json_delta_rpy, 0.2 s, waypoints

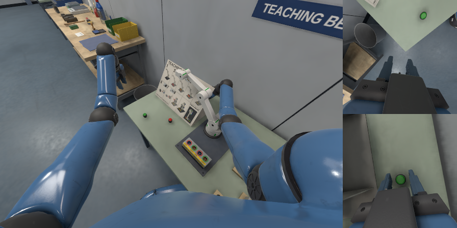R 731 -415 815, 44 24 -87, 49 -87 0, 47. L 751 173 1018, 17 -1 -99, -89 43 -16, 38. Base. Camera 103 -14 1507, 59 -11 -80, -19 -98 0

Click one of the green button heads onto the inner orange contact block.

{"right": {"position": {"x": 0.0, "y": -0.2, "z": 0.3}, "rotation": {"roll": 0.5, "pitch": -0.1, "yaw": 0.0}, "grip": 0.07}, "left": {"position": {"x": 0.2, "y": 0.1, "z": -0.1}, "rotation": {"roll": -0.1, "pitch": 0.3, "yaw": -0.3}}, "base": {"forward": 0.0, "left": -0.2, "turn_left": 0.0}}
